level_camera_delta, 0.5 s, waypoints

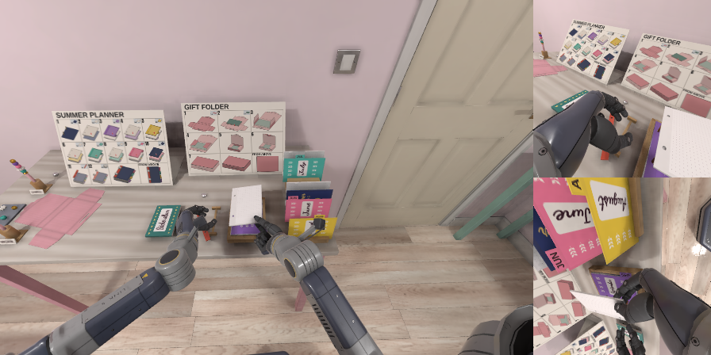R -26 569 384, -65 3 76, 17 98 11, 0, tips 15 40 124, 25 53 125, 7 53 125, -10 43 56, -22 41 51. L -186 582 405, 43 65 63, 75 13 -65, 29, tips 15 -25 124, 24 -69 125, 6 -69 125, -10 -40 66, -21 -39 59. Base. Camera 665, 0 70 71, 100 0 0

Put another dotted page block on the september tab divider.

R500514499491499499500t500529485i497490496m498486492r500500500l500500500 L500500500500500500500t500500500i500500500m500500500r500500500l500500500 B500500500
